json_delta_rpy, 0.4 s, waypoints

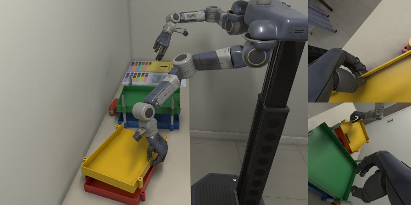R 498 -187 335, 42 6 -91, -3 100 5, 28, tips 15 25 124, 23 69 125, 7 69 125, -10 40 66, -22 39 60. L 473 400 93, 32 -8 -94, 92 -22 33, 0, tips 16 -41 124, 27 -53 124, 6 -55 126, -10 -40 61, -21 -40 56. Base. Camera 383 1202 868, 9 -85 -52, -99 -10 0

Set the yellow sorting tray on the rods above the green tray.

{"right": {"position": {"x": -0.4, "y": -0.7, "z": 0.0}, "grip": 0.30, "thumb": {"thumb_x": 0.1, "thumb_y": -0.2, "thumb_z": 0.0}, "index": {"index_x": 0.0, "index_y": 0.1, "index_z": 0.0}, "middle": {"middle_x": 0.0, "middle_y": 0.1, "middle_z": 0.0}, "little": {"little_x": 0.2, "little_y": 0.0, "little_z": 0.1}}, "left": {"position": {"x": 0.0, "y": 0.3, "z": 15.4}, "rotation": {"roll": -0.2, "pitch": -0.8, "yaw": 0.1}, "thumb": {"thumb_x": 5.5, "thumb_y": -38.0, "thumb_z": -22.5}, "index": {"index_x": -8.1, "index_y": 15.8, "index_z": -7.9}, "middle": {"middle_x": -2.0, "middle_y": 20.2, "middle_z": -11.9}, "ring": {"ring_x": 0.0, "ring_y": -0.9, "ring_z": -3.9}, "little": {"little_x": -0.2, "little_y": -0.7, "little_z": -2.7}}, "base": {"forward": -0.2, "left": 0.0, "turn_left": 0.0}}
